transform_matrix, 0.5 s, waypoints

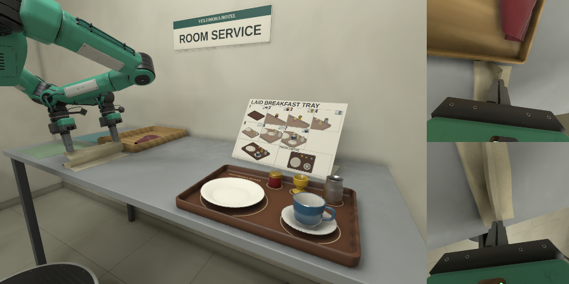R 270 -44 76, 0 -26 -97, 0 -97 26, 2. L 478 -54 73, 0 -26 -97, 1 -97 26, 2. Base. Camera -182 -993 335, 83 49 -25, 51 -86 0
right matrix: 1.000 -0.002 -0.003 0.270 -0.003 -0.966 -0.259 -0.044 -0.002 0.259 -0.966 0.076; gripper: 0.002
left matrix: 1.000 0.009 -0.003 0.478 0.008 -0.965 -0.261 -0.054 -0.006 0.261 -0.965 0.073; gripper: 0.002
base: 0.000 0.000 0.000

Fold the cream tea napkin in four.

right matrix: 1.000 -0.002 -0.003 0.267 -0.003 -0.964 -0.265 0.000 -0.003 0.265 -0.964 0.116; gripper: 0.000
left matrix: 1.000 0.009 -0.004 0.475 0.008 -0.963 -0.268 -0.009 -0.006 0.268 -0.963 0.113; gripper: 0.001
